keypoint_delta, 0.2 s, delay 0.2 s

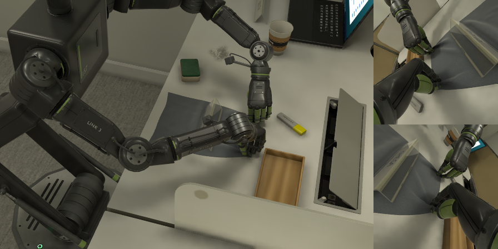R 250 1254 1186, 11 99 -2, 42 -3 91, 0, tips 13 37 125, 22 49 125, 4 49 126, -12 47 122, -28 49 109. L 285 1254 1325, 8 100 -4, 11 3 99, 0, tips 14 -36 126, 20 -49 125, 3 -47 126, -13 -46 122, -28 -49 109. Base. Camera 2020, 4 70 72, 100 -5 0

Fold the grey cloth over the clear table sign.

R480484505496501501495501501t503515495i499493497m500495497r500501500l500501500 L480482504500501502501501502t502484495i499507497m501503498r500500500l500499500 B500500500
